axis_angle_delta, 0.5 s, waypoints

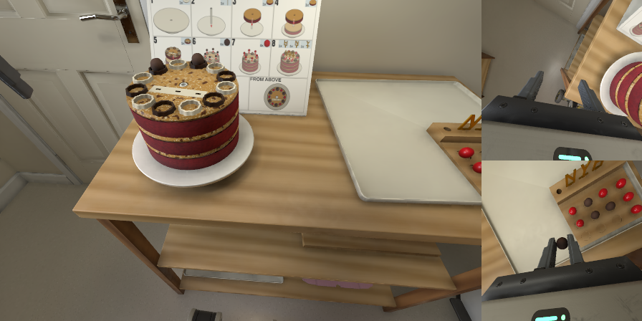R 425 -390 122, 46 -10 -88, -21 -98 0, 22. L 372 421 183, 25 7 -97, 26 -97 0, 68. Base. Camera 118 9 355, 66 8 -74, 11 -99 0

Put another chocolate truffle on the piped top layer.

right position: -0.1 17.4 6.5; rotation: 0.01 -0.01 1.00 23.7; gripper: 2.0
left position: 0.0 0.0 0.0
base: 0.0 0.0 0.0
